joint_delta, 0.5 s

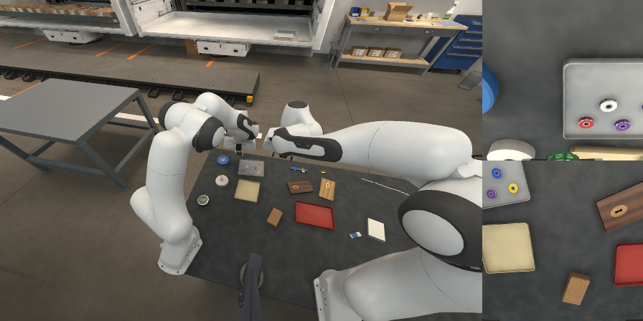R joints 36 1 3 123 0 56 39, 482 -19 295, 0 0 -100, 0 -100 0, 80. L joints 19 31 -9 110 13 57 12, 613 241 99, -29 -5 -95, 17 -98 0, 21. Camera -87 22 908, 61 18 -77, 28 -96 0

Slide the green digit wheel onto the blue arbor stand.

L461463450561493492415479
